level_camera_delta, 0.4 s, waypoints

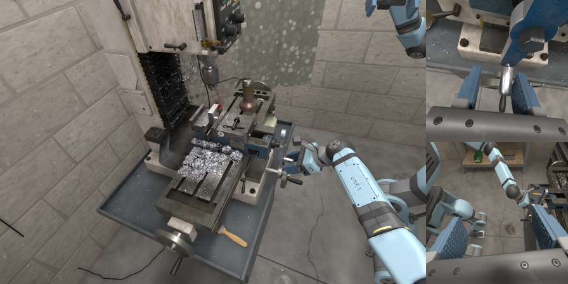R 488 248 730, -30 38 -87, -95 -10 28, 94. L 190 641 511, -70 64 33, 43 0 90, 46. Camera 1540, -9 70 71, 99 13 0

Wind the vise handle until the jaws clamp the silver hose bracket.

R500500499 L536487478
